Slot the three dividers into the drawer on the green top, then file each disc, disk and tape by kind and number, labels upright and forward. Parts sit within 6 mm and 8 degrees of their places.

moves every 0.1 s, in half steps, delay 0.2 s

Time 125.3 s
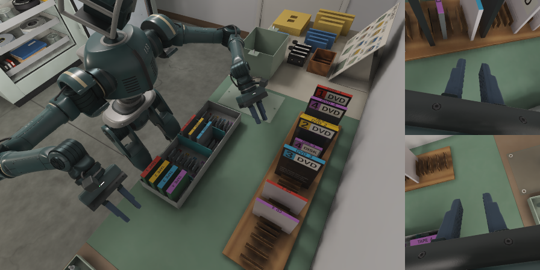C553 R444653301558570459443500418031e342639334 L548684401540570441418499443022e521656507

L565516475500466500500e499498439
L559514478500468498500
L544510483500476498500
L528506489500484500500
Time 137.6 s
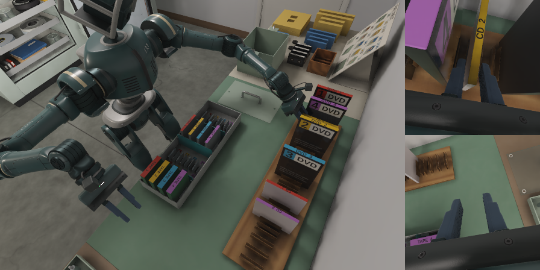C553 R444653301558570460443500418031e342639335 L596698411560570461445499416022e521658494

hold
hold
hold
L495478503
L486458510
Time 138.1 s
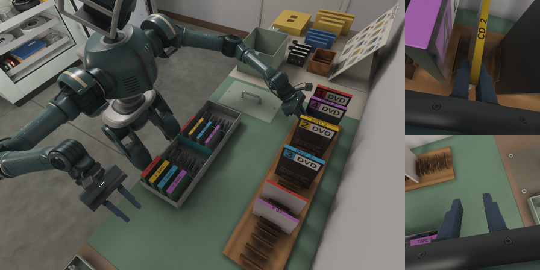C553 R444653301558570460443500418031e342639335 L596698411560570461446499416010e521659494

L466442522500504500500
L445440535500510500500
L431450545500512500500
L420464551500514500500
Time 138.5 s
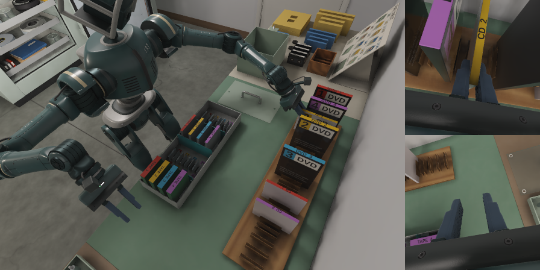C553 R444653300558570460443500418031e342639335 L592691413559570461445500416010e521656499

L416472552500518502500e484480589
L414476552500520502500
L415480546500526500500
L418486538500532500500
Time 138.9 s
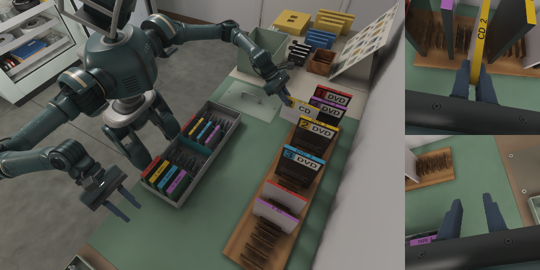C553 R445653300559570460443500418031e342639335 L575681424555570454436500423010e519652518

L428494526500534502500
L438498515500536502500
L445498513500536500500
L445500513500536500500
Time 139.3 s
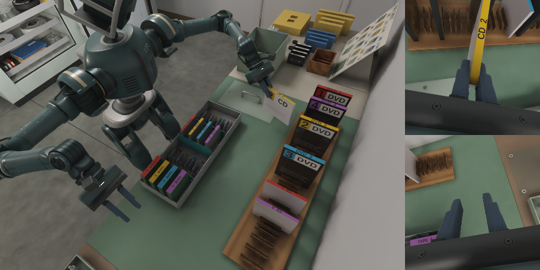C553 R444653301559570460443500418031e342639335 L557678432544570443421500439010e513649534

L445502513500536500500
L445500513500536500500
L445498513500536500500
L445500513500536502500
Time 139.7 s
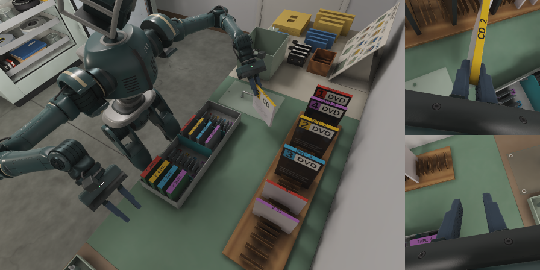C553 R444653301558570460443500418031e342639335 L545678434527570434407500463010e508648542

L445500515500536502500
L445500515500536500500
L445500515500536500500
L445500515500534500500
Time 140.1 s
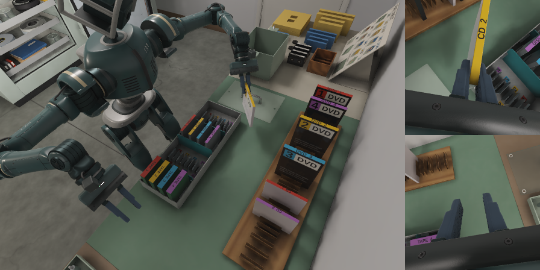C553 R444653300558570460443500418031e342639335 L532678437508570429401500489010e504646546

L446500517500534500500
L444500517500536500500
L444500517500536500500
L446500517500536500500
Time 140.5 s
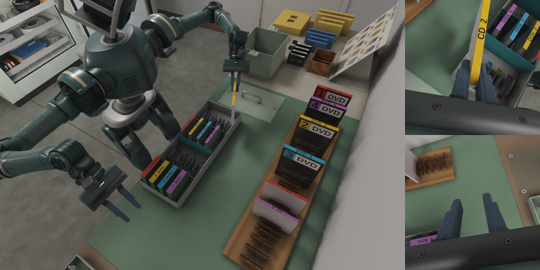C553 R444653300558570460443500418031e342639335 L520678440489570430401501516010e502646549

L450500518500534502500
L452500516500530502500
L465500512500522500500
L476500508500514500500
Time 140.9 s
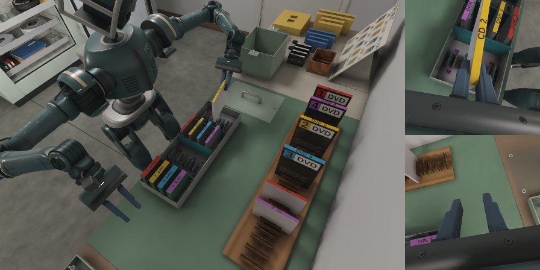C553 R444653300558570460443500418031e342639335 L508678444470570436409500542010e501645550

L489500504500508500500
hold
hold
L500508498
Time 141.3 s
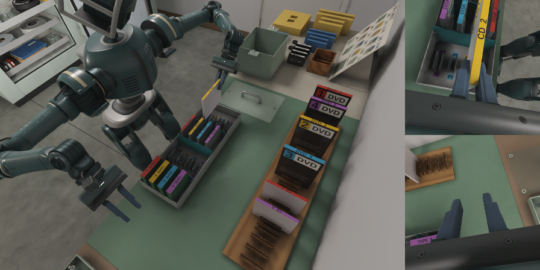C553 R444653301558570460443500418031e342639335 L502678446463571440415500553010e501646550

L500518500
L500520500
L500518500
L498518498
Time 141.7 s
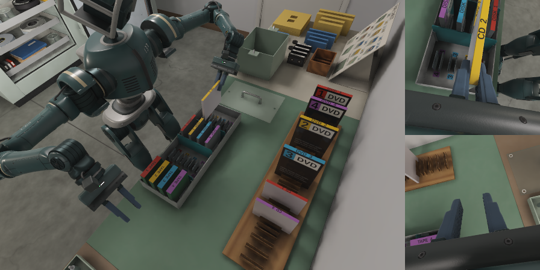C553 R444653300558570460443500418031e342639335 L502680445462571440415500553010e501646550

L497520495
L497522495
L498524500
L500526502
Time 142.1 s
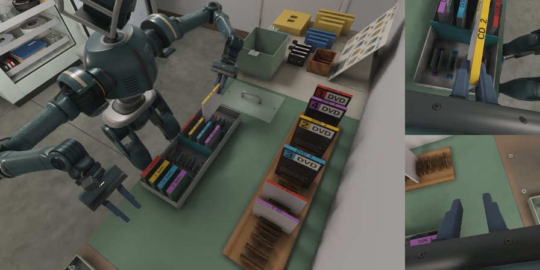C553 R444653301558570460443500418031e342639335 L502684445463571440415500553010e501647550

L502530502
L502532500
L502532500e503500496
L500534500
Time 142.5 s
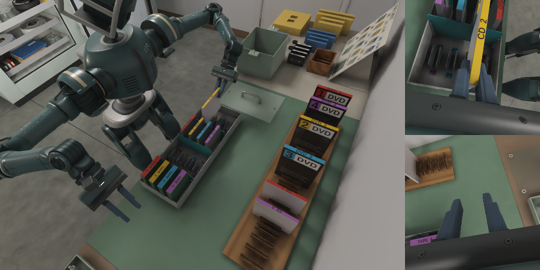C553 R444653301558570460443500418031e342639335 L502690445463571440415500553010e501648550

L500534500
L500526500
L500512500
L500504500
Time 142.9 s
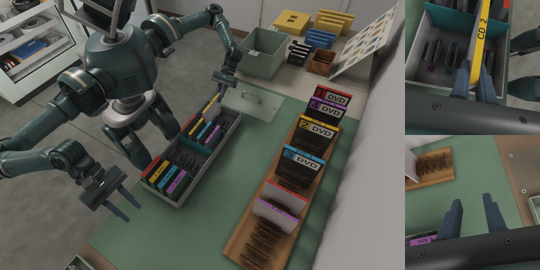C553 R444653300558570460443500418031e342639335 L502698445463571440415501553010e502649549

L500502500500500500500
hold
hold
L500504500500500500510
hold
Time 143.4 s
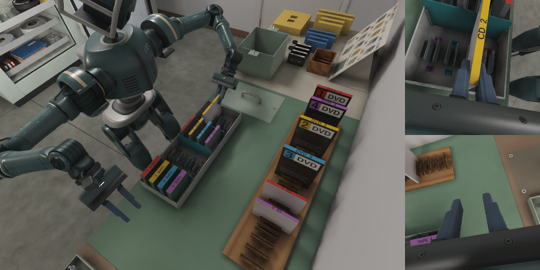C553 R444653301558570460443500418031e342639335 L502699445462570440415501553010e502649549

L500500500
hold
L505490507
L513476519
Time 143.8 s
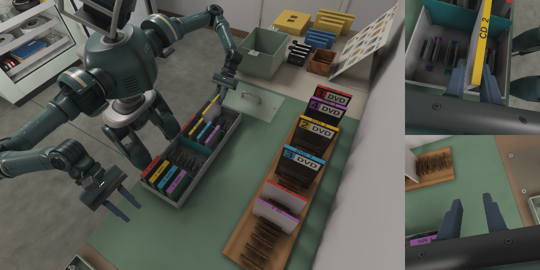C553 R444653300558570460443500418031e342639335 L502700445462570440415501553020e502649549

L522454526500498500500
L532430524500492500500
L536416500500484500500
L534414467500474500500
